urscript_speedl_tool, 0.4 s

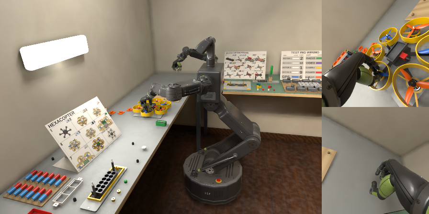R 111 580 2210, -1 100 0, -78 -1 63, 11, tips 17 29 106, 18 65 108, 6 44 74, -10 40 66, -21 39 59. L -157 704 1628, -5 100 3, 77 5 -63, 15, tips 15 -31 125, 23 -62 125, 6 -61 125, -10 -40 66, -22 -39 59. Base. Camera 1590, -3 39 92, 100 8 0

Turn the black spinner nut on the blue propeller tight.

speedl(in_tool([0.002, 0.000, 0.000, 0.00, 0.00, 0.00]), a=5) # right
rq_move(227) # right
set_thumb([0.000, 0.000, 0.000]) # right
set_index([0.000, 0.000, 0.000]) # right
set_middle([0.000, 0.000, 0.000]) # right
set_ring([0.000, 0.000, 0.000]) # right
set_little([0.000, 0.000, 0.000]) # right
speedl(in_tool([-0.017, 0.001, 0.000, 0.00, 0.00, 0.00]), a=5) # left
rq_move(215) # left
set_thumb([0.000, 0.000, 0.000]) # left
set_index([0.000, 0.000, 0.000]) # left
set_middle([0.000, -0.005, 0.003]) # left
set_ring([0.000, 0.000, 0.000]) # left
set_little([0.000, 0.000, 0.000]) # left
set_base([0.000, 0.000, 0.000])
